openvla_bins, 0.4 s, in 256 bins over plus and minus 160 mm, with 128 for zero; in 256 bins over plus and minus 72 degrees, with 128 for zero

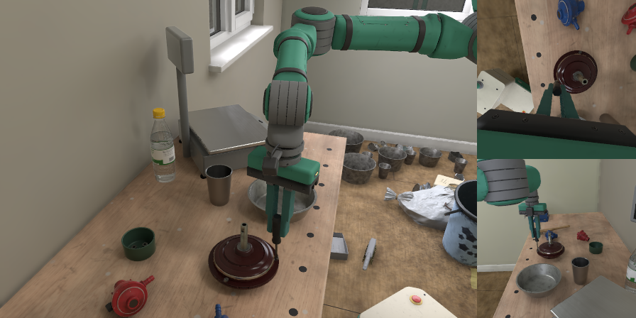R 82 141 772, -1 87 50, -86 -26 44, 17. Camera 637, 1 -87 -50

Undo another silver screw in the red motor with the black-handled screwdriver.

129 127 131 128 127 127 16
